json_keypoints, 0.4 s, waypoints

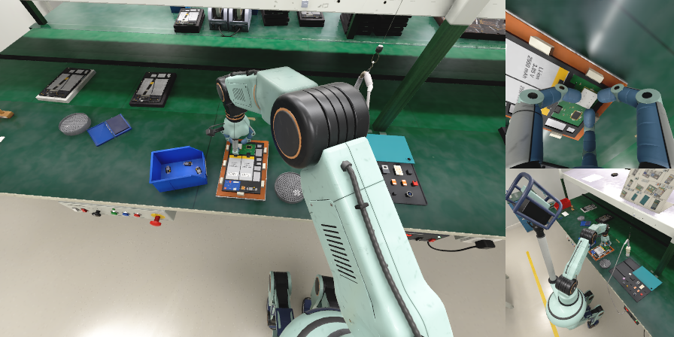R 529 313 22, 1 1 -100, 100 1 1, 27, tips 0 -22 133, 19 10 132, -19 10 132. Base. Head 5 58. Camera 50 216 636, 53 5 -85, 9 -100 0
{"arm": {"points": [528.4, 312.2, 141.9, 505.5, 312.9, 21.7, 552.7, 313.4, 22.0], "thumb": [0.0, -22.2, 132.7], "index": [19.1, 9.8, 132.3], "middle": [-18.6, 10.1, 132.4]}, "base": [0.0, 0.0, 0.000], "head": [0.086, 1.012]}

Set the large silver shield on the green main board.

{"arm": {"points": [528.5, 312.2, 140.4, 507.4, 312.9, 20.3, 551.1, 313.3, 20.6], "thumb": [0.0, -21.1, 132.6], "index": [18.1, 8.8, 132.3], "middle": [-17.6, 9.1, 132.4]}, "base": [0.0, 0.1, 0.000]}
